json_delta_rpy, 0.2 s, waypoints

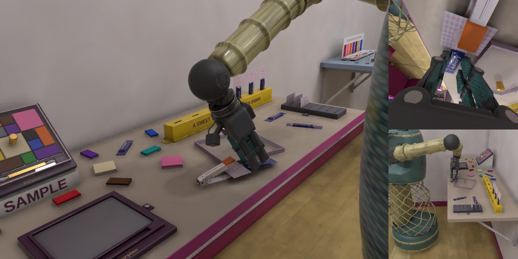R 460 106 39, 2 -49 -87, 100 4 0, 26. Base. Camera -159 508 388, 87 -35 -35, -39 -92 -5

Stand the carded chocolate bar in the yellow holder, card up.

{"arm": {"position": {"x": 2.4, "y": -26.6, "z": 15.8}, "rotation": {"roll": 0.2, "pitch": -0.2, "yaw": 0.0}, "grip": 0.21}}
